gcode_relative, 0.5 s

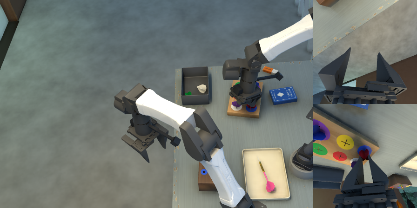R 277 -119 51, 6 17 -98, -93 38 1, 18. L 399 299 128, -1 6 -100, 10 99 6, 75. Camera -246 841 1323, 49 -45 -75, -77 -62 -13

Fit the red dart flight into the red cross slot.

T1 G91 G1 X10.0 Y-3.3 Z19.5 A0.2 B0.0 C0.1 S16.0
